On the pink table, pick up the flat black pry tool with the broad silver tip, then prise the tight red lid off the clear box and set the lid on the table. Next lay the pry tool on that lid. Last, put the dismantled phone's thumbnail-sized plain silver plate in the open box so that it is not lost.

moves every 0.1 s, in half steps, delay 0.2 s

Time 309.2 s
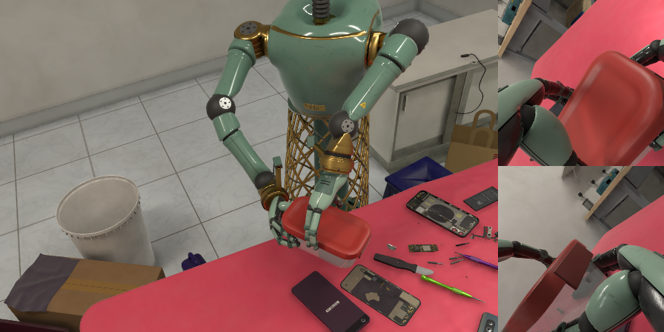C540 R510676408579487440440500420072t511498605i517586605m503582606e467650487 L520669401513599492557500582081t513521598i518404600m503403601e566599455

Lt500497502m500500499
Lm500500499
Lt500497502
Rt504538497i500482503 Li500501500
Lt500494502i500504502m500503501
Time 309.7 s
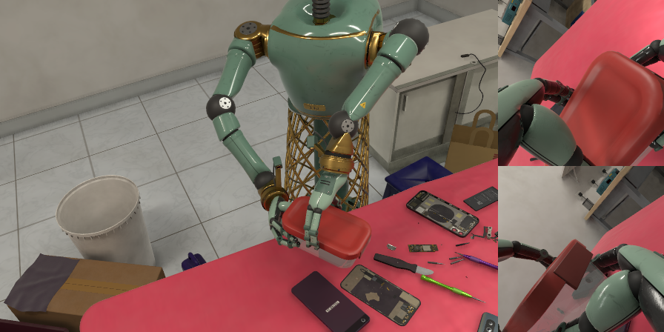C540 R510676408579487440440500420072t511498605i517586605m503582606e467650487 L520669401513599492557500582081t513516601i518402599m503405603e566599455

Lt500491502i500506502m500504501
Lt501489503i500506503m500506502
hold
Lt500492502
Lm500505501
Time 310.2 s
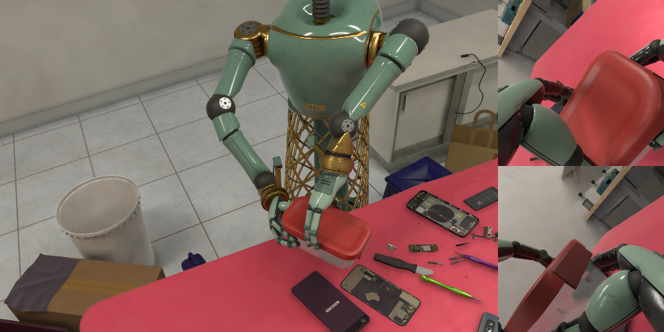C540 R510676408579487440439500420072t511498605i518586605m503582606e467650487 L520669401513599492557500582081t513513602i518404600m503406603e566599455

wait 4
L500496504
L503486503
L503478503
L501474503e511506496
L507466509500496500500e513498499
